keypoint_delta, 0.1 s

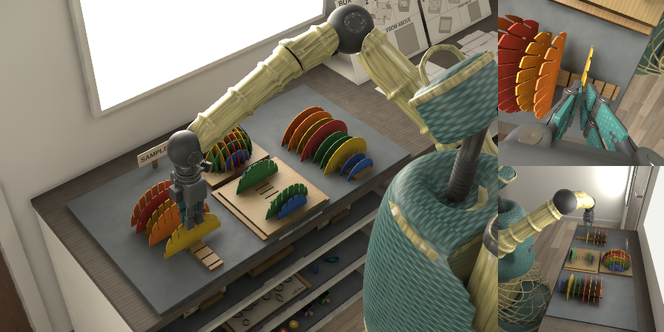R -147 1189 1115, 0 100 0, 64 0 -77, 9. Base. Camera 2063, 0 67 74, 100 0 0

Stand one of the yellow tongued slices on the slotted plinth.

R500500500506500493494501507 B500500500
